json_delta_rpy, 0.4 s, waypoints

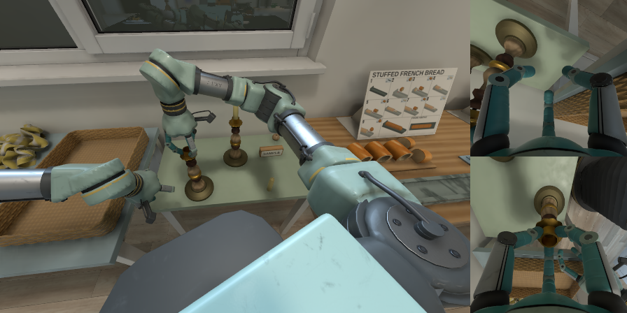R 489 -75 947, 1 1 -100, -67 74 0, 23, tips 0 -18 146, 17 10 146, -18 11 145. L 455 57 852, 40 -19 -90, -41 84 -36, 50, tips 0 33 147, 29 -17 147, -29 -16 147. Base. Head -29 48. Camera 95 -37 1319, 59 -32 -74, -48 -88 0

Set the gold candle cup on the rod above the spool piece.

{"right": {"position": {"x": -1.5, "y": 0.2, "z": -0.4}, "rotation": {"roll": 0.0, "pitch": 0.4, "yaw": -56.8}, "thumb": {"thumb_x": 0.0, "thumb_y": 31.2, "thumb_z": -20.0}, "index": {"index_x": -37.7, "index_y": -21.4, "index_z": -32.0}, "middle": {"middle_x": 37.3, "middle_y": -23.5, "middle_z": -32.9}}, "left": {"position": {"x": 0.1, "y": 0.0, "z": 0.0}, "thumb": {"thumb_x": 0.0, "thumb_y": 0.5, "thumb_z": 0.0}, "index": {"index_x": 0.6, "index_y": -0.8, "index_z": -0.1}, "middle": {"middle_x": -0.3, "middle_y": -0.2, "middle_z": 0.0}}, "base": {"forward": 0.1, "left": 0.1, "turn_left": 0.0}, "head": {"pan": 0.1, "tilt": 0.0}}
